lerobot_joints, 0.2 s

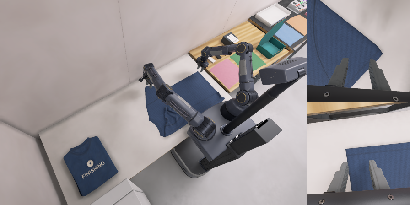R joints 17 54 12 78 -38 55 -74, 548 -279 70, -5 -1 -100, -100 2 5, 36. L joints 12 69 23 47 -44 74 -74, 646 237 91, -5 1 -100, 100 3 -5, 36. Torso joints 574. Base. Camera -42 714 1355, 37 -29 -88, -56 -83 4
{"right_j1.pos": 16.6, "right_j2.pos": 53.6, "right_j3.pos": 12.0, "right_j4.pos": 78.4, "right_j5.pos": -37.9, "right_j6.pos": 54.9, "right_j7.pos": -73.7, "right_grip.pos": 33, "left_j1.pos": 12.0, "left_j2.pos": 68.9, "left_j3.pos": 23.2, "left_j4.pos": 47.0, "left_j5.pos": -44.5, "left_j6.pos": 74.1, "left_j7.pos": -74.4, "left_grip.pos": 33, "t1.pos": 573.8, "forward.pos": 0.0, "left.pos": 0.0, "turn_left.pos": 0.0}

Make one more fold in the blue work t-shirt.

{"right_j1.pos": 16.9, "right_j2.pos": 54.5, "right_j3.pos": 12.3, "right_j4.pos": 77.1, "right_j5.pos": -38.2, "right_j6.pos": 54.7, "right_j7.pos": -75.4, "right_grip.pos": 33, "left_j1.pos": 11.8, "left_j2.pos": 70.4, "left_j3.pos": 23.4, "left_j4.pos": 44.4, "left_j5.pos": -44.6, "left_j6.pos": 74.1, "left_j7.pos": -76.9, "left_grip.pos": 33, "t1.pos": 573.8, "forward.pos": 0.1, "left.pos": -0.1, "turn_left.pos": 0.0}
